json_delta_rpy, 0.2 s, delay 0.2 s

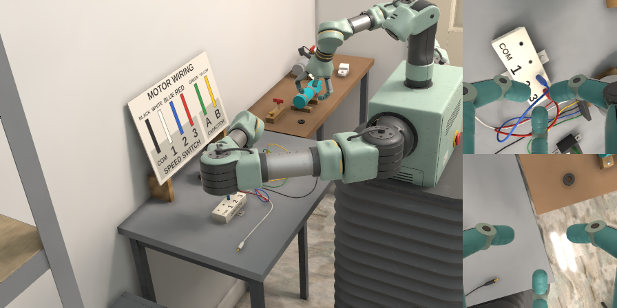R 465 -338 190, 33 -10 -94, -70 -69 -17, 60, tips 0 -37 139, 33 19 140, -33 19 139. L 513 160 100, 37 -5 -93, 92 13 36, 22, tips 0 19 132, 16 -10 133, -16 -9 133. Base. Camera -302 1339 1076, 48 -71 -52, -86 -51 -9

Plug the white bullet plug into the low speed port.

{"right": {"position": {"x": 0.2, "y": 0.3, "z": 0.0}}, "left": {"position": {"x": -15.2, "y": 14.8, "z": -1.0}, "rotation": {"roll": -4.1, "pitch": 0.7, "yaw": 12.3}, "grip": 0.16}}
